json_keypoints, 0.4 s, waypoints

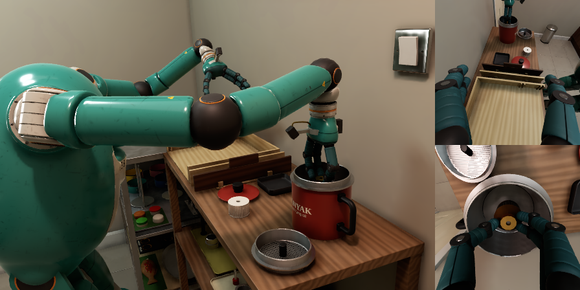R 598 -278 129, 0 0 -100, 3 100 0, 29, tips 0 -23 145, 12 23 146, -12 22 146. L 520 216 272, 12 -82 -56, -99 -16 2, 126, tips 0 75 145, 12 -74 147, -12 -74 147. Camera 188 -981 479, 22 93 -31, 96 -25 -7
{"right": {"points": [597.9, -278.0, 249.3, 597.1, -302.8, 129.3, 598.6, -254.0, 129.2], "thumb": [0.0, -23.1, 145.1], "index": [11.5, 23.2, 146.3], "middle": [-11.5, 22.4, 146.1]}, "left": {"points": [505.5, 314.2, 340.2, 447.8, 204.8, 273.7, 592.1, 227.6, 271.3], "thumb": [0.0, 75.1, 145.4], "index": [11.5, -74.1, 146.5], "middle": [-11.5, -74.1, 146.5]}}

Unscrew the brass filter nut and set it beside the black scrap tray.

{"right": {"points": [595.9, -277.7, 249.3, 576.1, -292.4, 129.3, 615.7, -263.4, 129.2], "thumb": [0.0, -23.5, 145.2], "index": [11.5, 23.2, 146.5]}, "left": {"points": [505.4, 313.9, 340.2, 447.8, 204.4, 273.7, 592.0, 227.4, 271.3]}}
